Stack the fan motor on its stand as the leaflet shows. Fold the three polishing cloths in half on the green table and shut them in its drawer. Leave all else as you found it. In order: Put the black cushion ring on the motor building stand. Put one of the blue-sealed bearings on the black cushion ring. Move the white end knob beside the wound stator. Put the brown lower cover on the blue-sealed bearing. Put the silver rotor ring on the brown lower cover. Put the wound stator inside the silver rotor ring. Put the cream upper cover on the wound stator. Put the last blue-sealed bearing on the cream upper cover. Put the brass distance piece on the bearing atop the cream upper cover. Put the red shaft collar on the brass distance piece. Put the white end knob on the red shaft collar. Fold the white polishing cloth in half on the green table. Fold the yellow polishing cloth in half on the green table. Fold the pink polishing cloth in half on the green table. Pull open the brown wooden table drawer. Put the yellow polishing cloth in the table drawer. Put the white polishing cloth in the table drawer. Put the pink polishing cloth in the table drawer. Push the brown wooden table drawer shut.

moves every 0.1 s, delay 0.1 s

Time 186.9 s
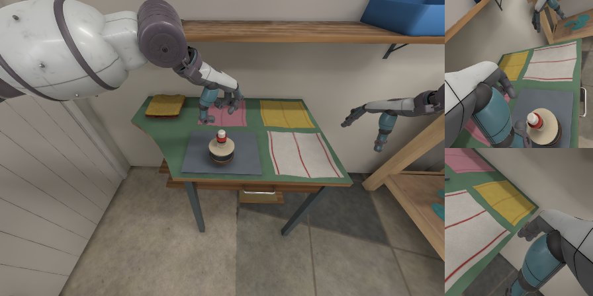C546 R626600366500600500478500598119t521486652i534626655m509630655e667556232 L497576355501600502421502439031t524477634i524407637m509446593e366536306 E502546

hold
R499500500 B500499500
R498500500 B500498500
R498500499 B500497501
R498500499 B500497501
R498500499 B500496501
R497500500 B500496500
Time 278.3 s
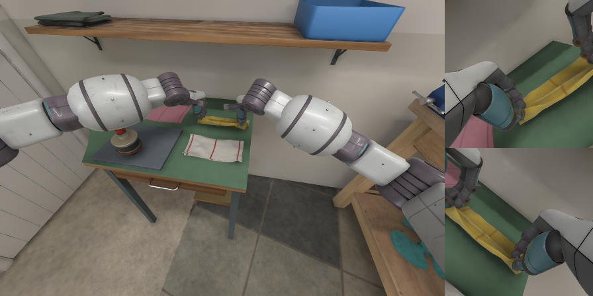C546 R519614403499598518498482598000t520548655i531566655m505566656e613588302 L472615413505598517471518406000t522447651i531430654m506432652e370558308 E502546

R499509493498500500500 L498510494498500501500e499501499
R499509494 L499510494e498499499
R499509494499500500500 L499509494499500500500
R499509494498500500500 L498509494499500500500
R499507495 L499507495499500500500
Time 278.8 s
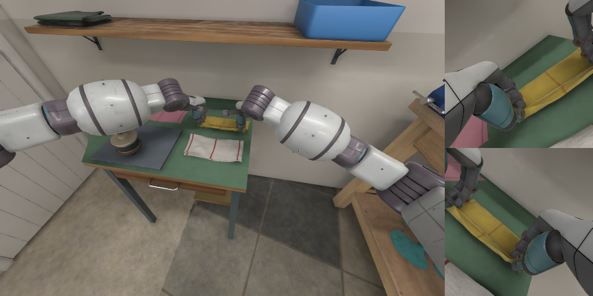C546 R518618400499599515498485599000t520548655i531566655m505566655e613590300 L471619409504599515471515405000t522447651i531430654m506432652e369558307 E502546

R499506496e501499499 L500505496499500501500
L500503498
hold
hold
hold
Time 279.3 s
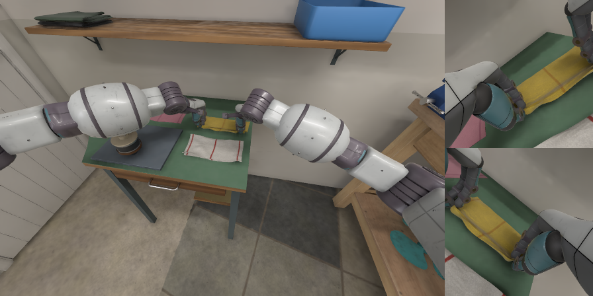C546 R518620399499599514498486599000t520548655i531566655m505566655e614591300 L471622408504599514471514405000t522446651i531430654m506432652e369559307 E502546

R500498500499500500500t504528489i498483493m501490495 L500498500499500500500
R500496500498500500500t504523492i498487495m501492496 L500495500498500500500t501491497i499510497m500501500
R500492499497500499500t503509496i499496498m501498498 L500492500497500501500t500505501i499500500m500495502
R500490499497500499500t502503498i500498499m500499499 L499490499497500501500t499510502i499497500
R500489500497500500500t502499499i501502499m500503499 L500489499t500514502i499493500m500492502
R500489501498499500500t502502499i500501499m500501499 L500489499498500501500t500508502i500496501m500498501
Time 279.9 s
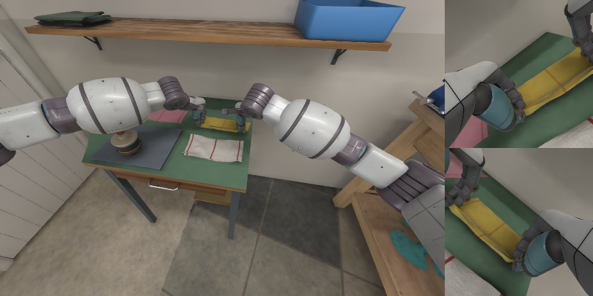C546 R518617398500599510498490599000t520547654i530567655m506567655e613589301 L471619407503599510471510405001t522451652i530430654m506428653e369557307 E502546

R500489503t502498499i500504499m500504499 L500489500498499501500t500506501i500496501m500497501
R501490504499498500500t501498499i500503500m500502500 L500489501t500502500m500498500
R501490504t501495500i500506501m500505501 L500490501499498500500t500505500i500495500m500495500
R501489504499498500500t500497501i500503501m500503501 L500490501t500501500i500499500m500499500
R501489504t500494500i500505500m500506500 L500489500t500503500i500497500m500497500
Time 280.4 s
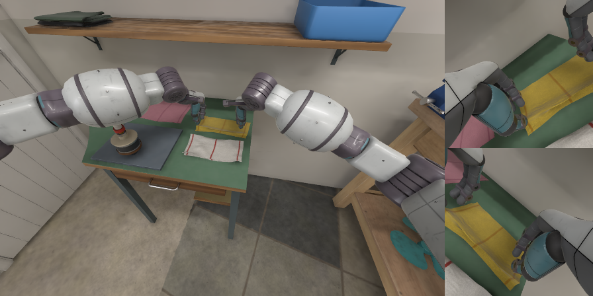C546 R518612399499600508496492600006t522545653i530572654m506571654e612586303 L471613407502600508473508404019t521462653i530423655m506422654e370555308 E502546

R501490504499499500500t499498500i500501500m500502500 L500489500499499500500t500501500i500499500m500499500e501492502
R500491504499498500500t500496500i500504500m500504500 L500489501499498500500t500504500i500496500m500495500e501491502
R501490504t500498500i500502500m500502500 L500489501t500501500i500499500m500499500
R501489504500498500500t500495500i500505500m500505500 L500490500499499500500t500504500i500496500m500497500
R501489504t500498500i500501500m500501500e501491503 L500489500499498501500t500501500i500499500m500499500
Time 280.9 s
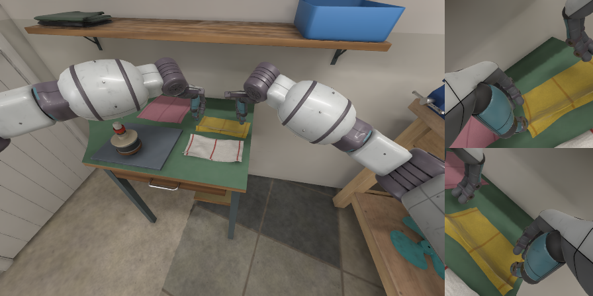C546 R519607401499600506493494600017t522539653i530577655m506577654e611583305 L471607408502600507475507403027t521465653i530419655m506418655e370551309 E502546

R501490504499498500500t500496500i500503500m500504500 L500489501t500504500i500496500m500496500
R501490504t500498500i500501500m500502500 L501489501500499500500t500501500i500499500m500499500
R500492503t500495500i500505500m500505500 L500492500t500504500i500496500m500496500
R500494503500499500500t500493500i500507500m500507500 L500494500500499500500t500506500i500494500m500494500
Rt500490500i500510500m500509500 L500497500t500510500i500491500m500491500
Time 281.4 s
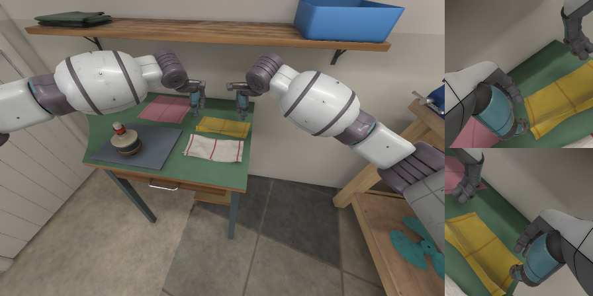C546 R519601403499600505490495599027t521534653i530581655m505582654e611579307 L471602408501600506477506403033t521469653i530415655m506415655e371549310 E502546

Rt500489500i500511500m500510500 Lt500511500i500490500m500490500
Rt500489500i500511500m500511500 Lt500511500i500489500m500489500
Rt500489500i500511500m500511500 Lt501510500i500491500m500490500
Rt500491500i500508500m500509500 Lm500494500
Ri500505500 Lt500503500
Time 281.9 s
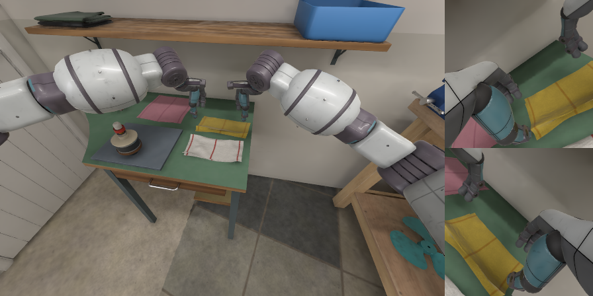C546 R519601404499600505489495599060t521518653i530598655m505598655e611579307 L471601408501600506478506403064t521484653i530399655m505399655e371549310 E502546

Lt500501500
hold
hold
B500503500
B500506499
B499509498
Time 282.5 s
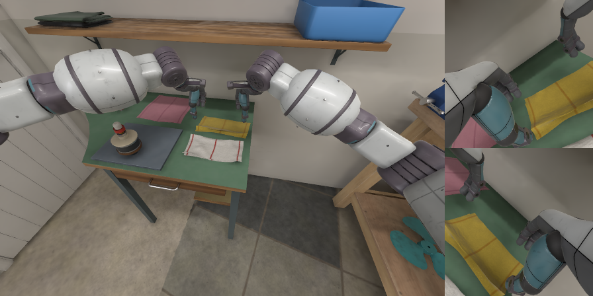C546 R519601404499600505489495599070t521513653i530603655m505603654e611579307 L471601408501600506478506403070t521487653i530397655m505397655e370549310 E502546

B499511498
B499514498
B499517497
B499520496
B499522496
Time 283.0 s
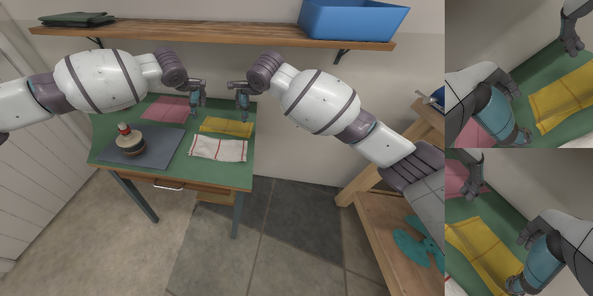C546 R519601404499600505489495599070t521513653i530603655m505603654e611579307 L471601408501600506478506403070t521487653i530397655m505397655e371549310 E502546

B499524496
B498527495
B498529494
B498531494
B498533495
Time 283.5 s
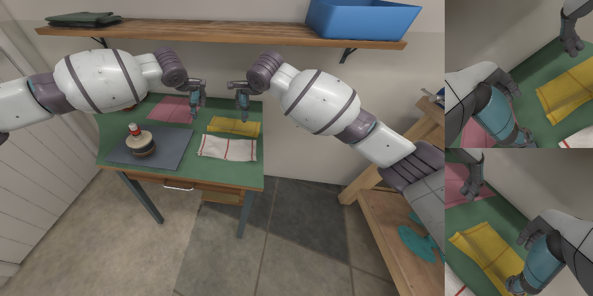C546 R519601404499600505489495599070t521513653i530603655m505603654e611579307 L471601408501600506478506403070t521487653i530397655m505397655e371549310 E502546

B498534494
B498536493
B498537493
B498538493
B498539493
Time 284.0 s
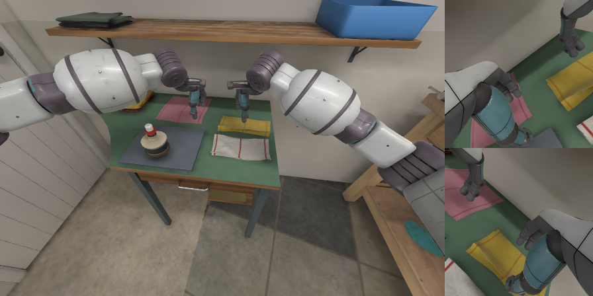C546 R519601404499600505489495599070t521513653i530603655m505603654e611579307 L471601408501600506478506403070t521487653i530397655m505397655e371549310 E502546

B498540493
B497541493
B497541493
B498541493
B498540493
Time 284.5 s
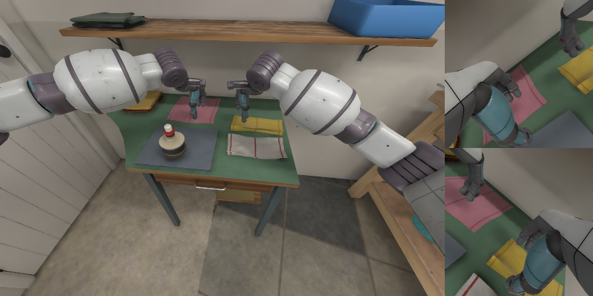C546 R519601404499600505489495599070t521513653i530603655m505603654e611579307 L471601408501600506478506403070t521487653i530397655m505397655e371549310 E502546

B498540493
B498539493
B498539493
B497538493
B498536493
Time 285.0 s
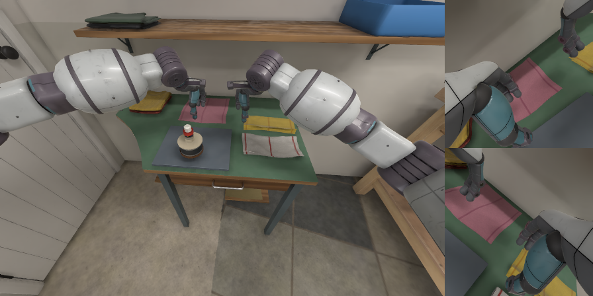C546 R519601404499600505489495599070t521513653i530603655m505603654e610579307 L471601408501600506478506403070t521487653i530397655m505397655e369549310 E502546

B498535493
B498534494
B498532494
B498530495
B498527495
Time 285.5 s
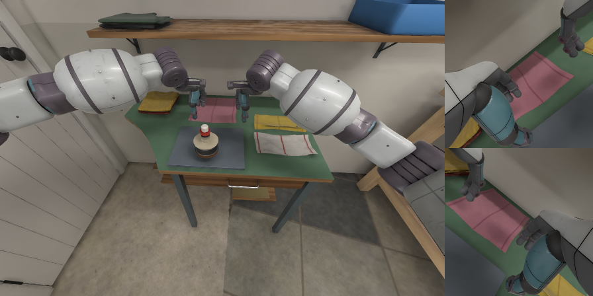C546 R519601404499600505489495599070t521513653i530603655m505603654e611579307 L471601408501600506478506403070t521487653i530397655m505397655e371549310 E502546

B499525496
B499523496
B499521496
B499518497
B499515497
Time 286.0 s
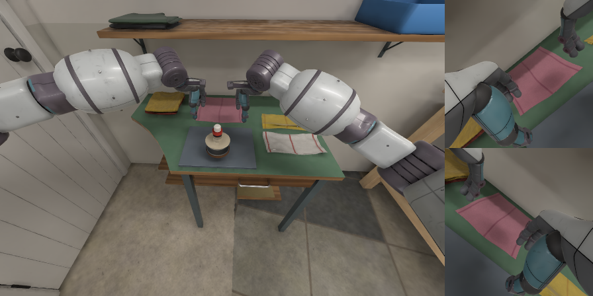C546 R519601404499600505489495599070t521513653i530603655m505603654e611579307 L471601408501600506478506403070t521487653i530397655m505397655e371549310 E502546

B499513498
B499510498
B499507499
hold
hold
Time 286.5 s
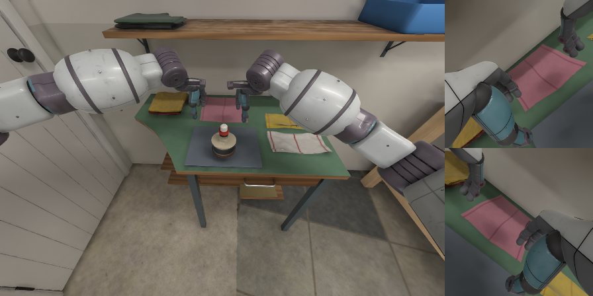C546 R519601404499600505489495599070t521513653i530603655m505603654e612579307 L471601408501600506478506403070t521487653i530397655m505397655e371549310 E502546

hold
hold
hold
hold
R501502505501500500500m500499500 L501502504t500499500
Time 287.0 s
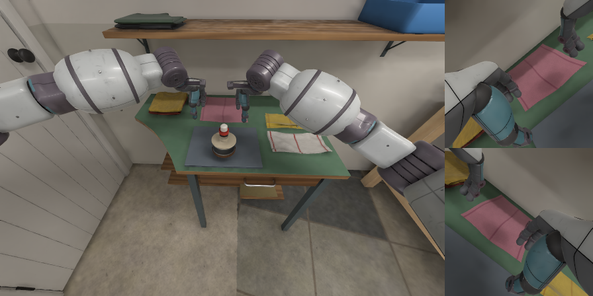C546 R519601404499600505489495599070t521513653i530603655m505603654e611579307 L471601408501600506478506403070t521487653i530397655m505397655e371549310 E502546

R502505510t500501500i500499500m500498500 L502505510501500500500t500498500i500501500m500502500
R502508517502500500500 L503509517502499499500t500496500i500502500
R503510522503500500500t500502500i500498500 L503511520503499499500t500499500i500501500
R503510524503499500500t500503500 L503512522503499499500t500498500i500501500
R503510523503500501500t501506500i500497500m500498500 L504511523504499500500t500495500i500503500m500503500
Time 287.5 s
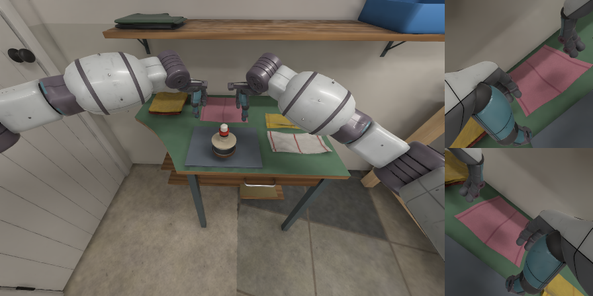C546 R520604410499600508489492599068t521514653i530602655m505602655e609580308 L472604414502600508479508403066t522485653i530399655m505398655e374551312 E502546

R504510523504500501500t501500500i500499500m501500500 L504511522504499500500t499500500i500501500m500501500e513506508
R504510523504500500500t500503500i500497500m500498500 L503511522503499499500t500497500i500503500m500502500e511503507
R503509524t500499500i500499500 L503509523t500501500i500501500
R502508525e489497507 L503508524500500500500
R503507526499500500500e487494509 L503508525499500501500i500499500
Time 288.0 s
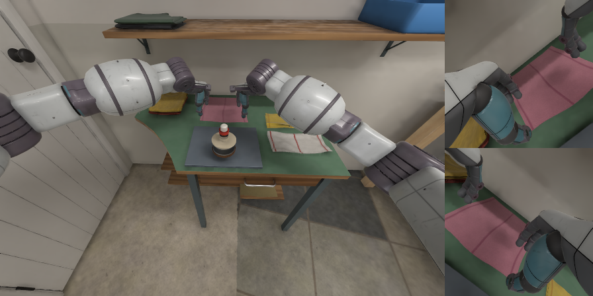C546 R522609423499599512489488599061t522518653i530599655m506600655e605582310 L474610426503599512480513403061t521482653i530401655m505401655e381554316 E502546

R503507525498500500500e485494510 L503507525498500501500
R502509525498500500500e484496510 L503507525
R502507525498500500500 L502506525498500500500
R503507525 L502508524498499500500
R503508525498500500500 L502508525498499501500
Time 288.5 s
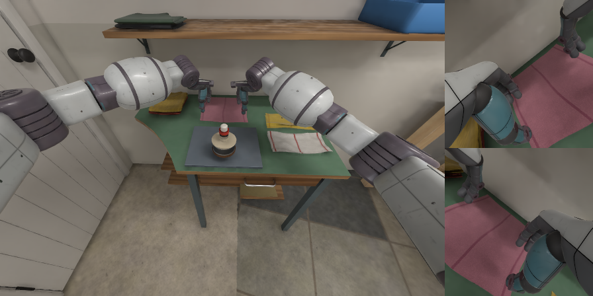C546 R523613436499600508489492599062t522517653i530599655m505599655e596579315 L476614440502600508480508402062t521483653i530401655m506401655e393555323 E502546

R503509525497500499500 L502509525497500501500
R502509525496500499500 L502508524496500501500
R501509520496500499500 L502508519496500501500
R501507514497500500500 L501506514498500501500
R501504507 L501504507499500501500e512497503
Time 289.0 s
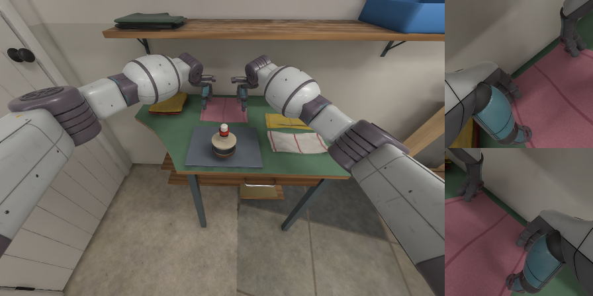C546 R524618449500600501488499599062t522517653i530599655m505599655e583575321 L477619451501600501480501402062t521483653i530401655m506401655e409556329 E502546

R501503501 L500502502
R500504499 L500503500
R500506499500500499500 L500506500
R500506500 L500507500
R500506501 L500506500
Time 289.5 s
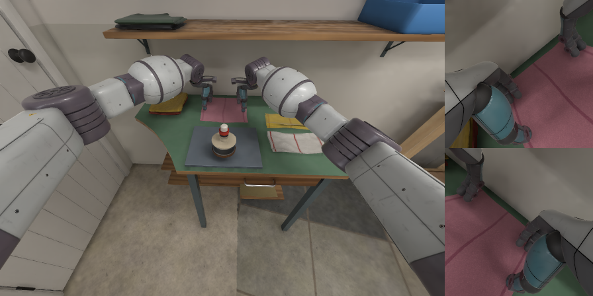C546 R524620451500600500488500599062t522517653i530599655m505599655e580575322 L477621454500600500480500402062t521483653i530401655m506401655e412557330 E502546

R500505500 L500505500
R500503500 L500503500
L500502500
hold
hold
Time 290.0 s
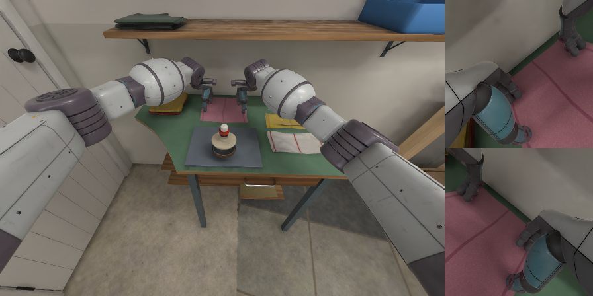C546 R525622451500600500488500599062t522517653i530599655m505599654e580576322 L477624453500600500480500402062t521483653i530401655m506401655e412558330 E502546

Rm501500500 Lm500499500
Rt500501500i500499500m500498500 Lt500499500i500502500m500501500
Rt500503500i500498500m500499500 Lt500496500m500502500
Rt500507500i500495500m500498500 L500501500t500499500m500501500
Rt500507500m500497500
Rt500507499i500495499m500496499 Lt500499500i500501500m500502500
Rt500505499i500496499m500496499 Lt500496500i500503500
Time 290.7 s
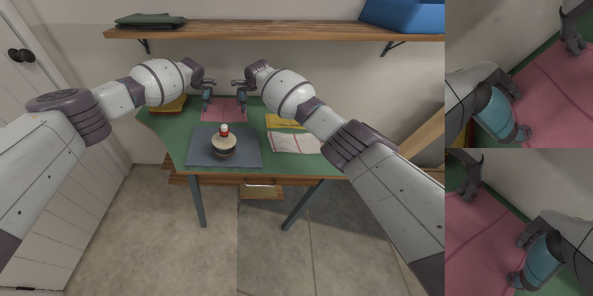C546 R525622451500600500488500599054t522522653i530595655m506597654e580576322 L477624453500600500480500402059t521482653i530402655m506402655e412558330 E502546

R500501500t500504500i500496500m500496500 Lt500494499i500504499m500502499
Rt500503500 Lt500493499i500505499m500503499
R500501500t500503500i500497500m500498500 Lt500494499i500505499m500504499
Rt500503500i500496500m500498500 Lt500495500
Rt500503500m500497500 Li500503500m500503500
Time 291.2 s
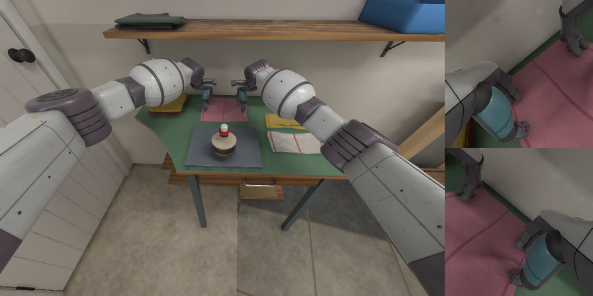C546 R525622451500600500488500599044t522527653i530592654m506592654e580576322 L477624453500600500480500402045t522473652i530409654m506406654e412558330 E502546

Rt500503500i500496500 Lt500497500i500503500m500503500
Rt500503500i500495499m500497500 Lt500499500i500502500
Lt500503501i500498501m500500501
Rt500503500i500495500m500498500 Lt500501501i500498501
Lt500497500i500502500m500501500
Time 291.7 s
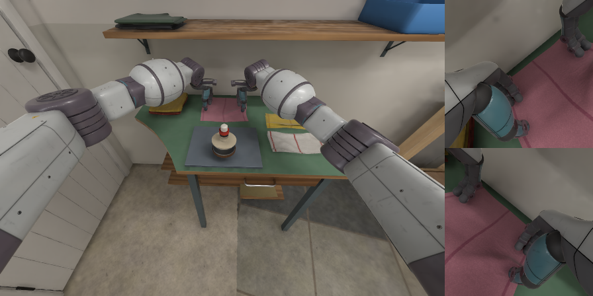C546 R525622451500600500488500599037t522531653i530588654m506588654e580576322 L477624453500600500480500402042t522472653i530411654m506409654e412558330 E502546

Rt500501500m500499500 Lt500501500i500501500m500502500
Rm500498500 Lt500497500i500502500
Lt500501500
Rt499499500 Lt500499500
Rt499498500i500500499m500501500 Lt500496499i500503500m500502500
Rt499497501i500501500 Lt500501500i500501500
Rt500499500i500499500 Lt499500500i500501500
Rt500503500i500497500m500499500
Rt500507499i500495499m500498500 Lt500496500i500503500m500501500
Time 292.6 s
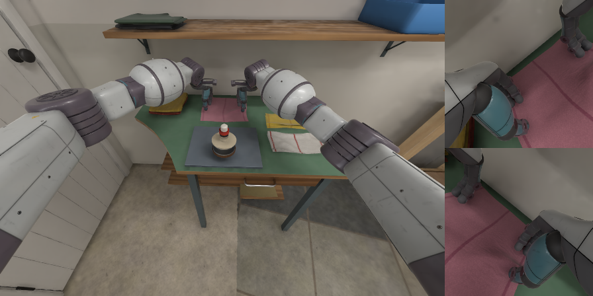C546 R525622451500600500488500599036t522531653i530587655m506587654e580576322 L477624453500600500480500402036t522470653i530414655m506412654e412558330 E502546

Lt501493499i500505499m500502499
Rt500505499i500495499m500498500 Lt501500500i500501500m500501500
Ri500496500m500498500 Lt500501500
Ri500496500m500498500 Lt500498500i500501500
Rt500501500m500498500 Lt500494499i500504499m500501500
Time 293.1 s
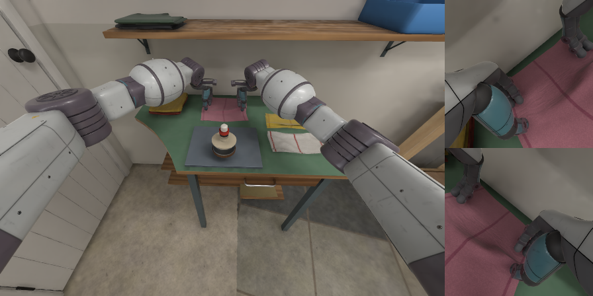C546 R525622451500600500488500599026t522538652i530583654m506584654e580576322 L477624453500600500480500402032t522467653i530416654m506414654e412558330 E502546

Lm500502499
Rt500499500 Lm500502500
Ri500498500 Lt499506501i500496501
Rt500498501
Ri500499500
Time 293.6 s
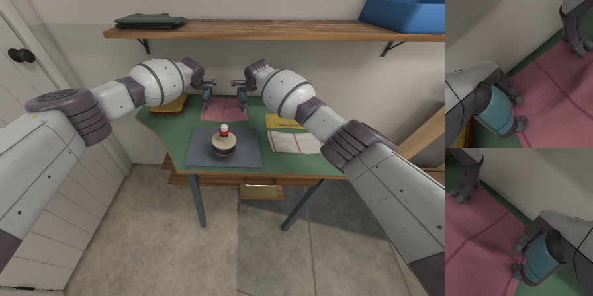C546 R525622451500600500488500599025t522537652i530583655m506582654e580576322 L477624453500600500480500402028t521465653i530418654m506416654e412558330 E502546

hold
hold
Ri500498500 L501499500i500499500m500499500
L501497500t500502500i500498500m500498500
L501496500t500506500i500495500m500495500
Rm500499500 Lt501502500i500499500m500499500
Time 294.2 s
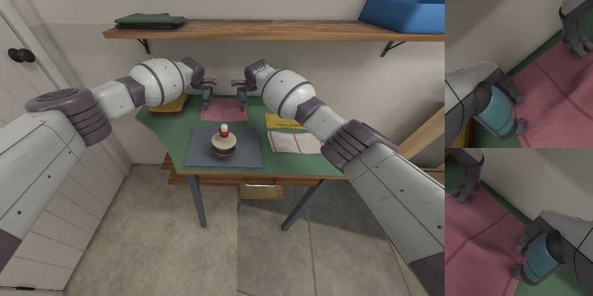C546 R525622451500600500488500599026t522536653i530582655m506582654e580576322 L477623453500600500480500402033t521468653i530415654m506415654e412558330 E502546

L500499501t501504500i500497500m500497500
Lt500505500i500495500m500496500
hold
Lm500497500
hold
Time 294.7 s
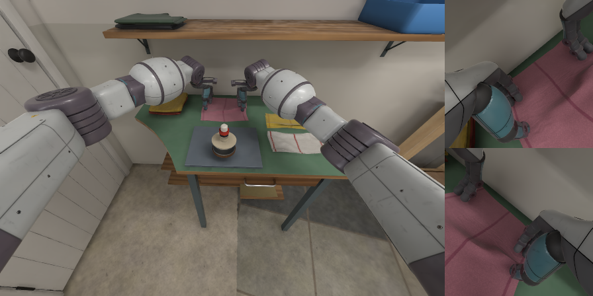C546 R525622451500600501488500599025t522536653i530582655m506582654e580576322 L477622454500600500480500402045t521475653i530409655m506410654e412558330 E502546

Lt500501500i500499500m500499500
Lt500503500i500497500m500497500
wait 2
Lm500499500
Lt501504500i500497500m500497500
hold
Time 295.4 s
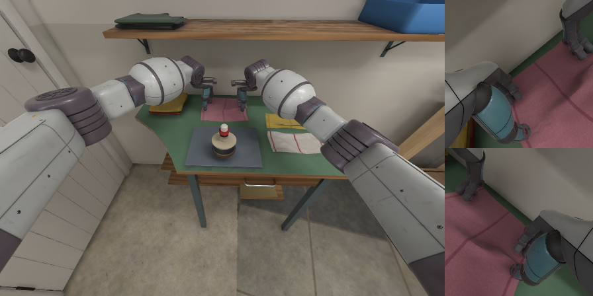C546 R525622451500600501488500599025t522536653i530582655m506582654e580576322 L477622454500600500480500402054t521479653i530405655m506405654e412558330 E502546

hold
Lt500501500m500499500
Lt500503500i500497500m500497500
Lm500497500
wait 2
L500501500t500502500i500498500m500498500
